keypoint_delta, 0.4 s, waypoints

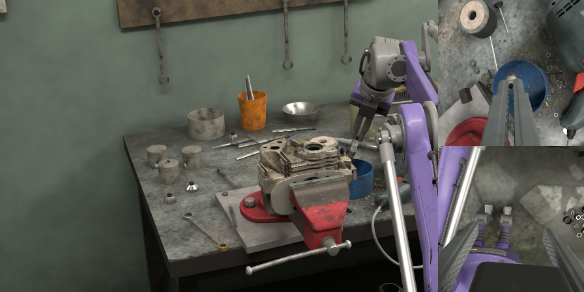R 423 299 1158, 0 100 0, 97 0 25, 80. L 263 620 1476, -15 87 47, 90 31 -29, 5. Camera 1576, -3 39 92, 100 7 0

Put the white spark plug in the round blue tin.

R500500500 L498553509497498501505501498
